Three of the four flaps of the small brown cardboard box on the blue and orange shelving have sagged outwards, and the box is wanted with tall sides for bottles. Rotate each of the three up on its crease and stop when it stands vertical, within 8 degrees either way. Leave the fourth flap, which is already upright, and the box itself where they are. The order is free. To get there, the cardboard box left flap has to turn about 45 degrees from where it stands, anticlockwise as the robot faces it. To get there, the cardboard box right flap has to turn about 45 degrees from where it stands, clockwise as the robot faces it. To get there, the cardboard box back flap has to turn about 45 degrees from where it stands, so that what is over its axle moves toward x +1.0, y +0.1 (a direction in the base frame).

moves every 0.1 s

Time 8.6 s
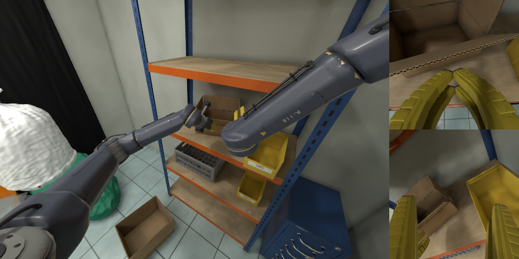C534 R560578374548533582555561443110e578491299 L526608415550563560583487445000e418599354

L511493522
L508487521
L505484518
L504484518
L505487519e509484507
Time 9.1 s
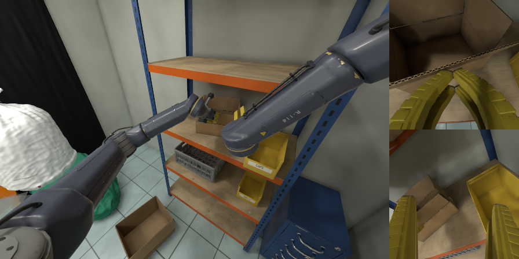C534 R560578374548533582555561443110e579491299 L530601426549563560583487445000e426593358

L506491518e507481507
L504494516e506487505
L502497510
hold
hold
hold
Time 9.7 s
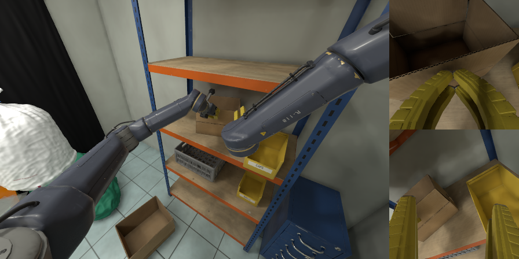C534 R560578374548533582555561443110e579491299 L531598432549563560583488445000e429588360

L496503494
L492505486500500500540
L486506478499500500540
L481506470499501500540
L476503466500501500540
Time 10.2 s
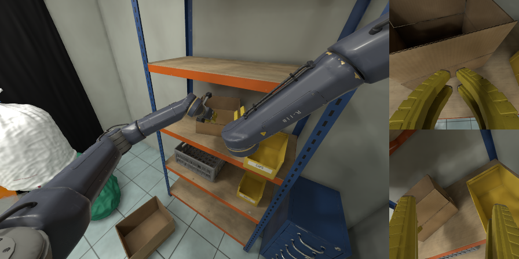C534 R560578374548533582555561443110e579491299 L525601422549564559583487445015e420590358

L475497464500500500540
L476494465499500500540
L478494468499500500540
L483496476500500500540
L489498484500500500540
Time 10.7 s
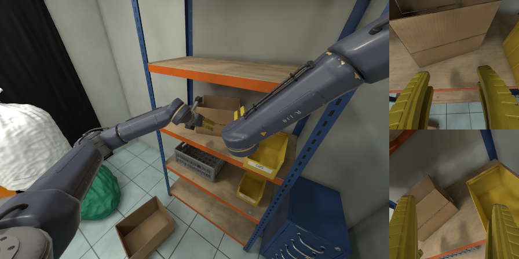C534 R560578374548533582555561444110e579491299 L513598405549563560583487445082e404589353

L495500492499500500528
L498500497
hold
hold
hold
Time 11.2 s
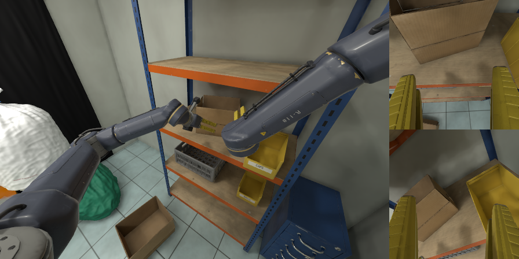C534 R560578374548533582555561443110e579491299 L511598403549563560583487445110e402589352

hold
hold
hold
hold
hold
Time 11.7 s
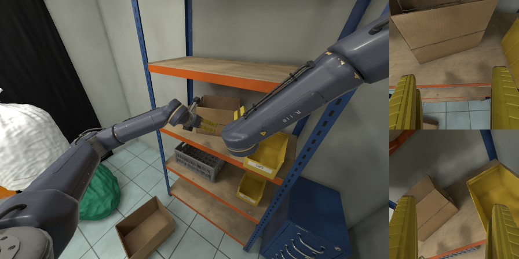C534 R560578374548533582555561443110e579491299 L511598403549563560583487445110e402589352

done
